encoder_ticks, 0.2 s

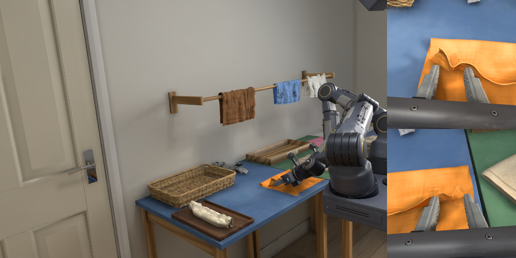R joints 6 66 4 130 10 -76 -25, 474 -150 23, 85 0 -53, 0 -100 0, 36. L joints -76 94 -44 120 27 -37 46, 474 18 22, 85 0 -53, 0 -100 0, 36. Torso joints 524. Base. Camera -456 1273 631, 76 -62 -20, -64 -76 -9
2111,2797,2098,3527,2158,1180,1767,36,1180,3121,1544,3413,2360,1626,2570,36,524,0,0,2048

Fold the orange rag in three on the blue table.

2111,2798,2098,3531,2157,1174,1768,36,1181,3116,1551,3416,2367,1621,2561,36,523,0,0,2048
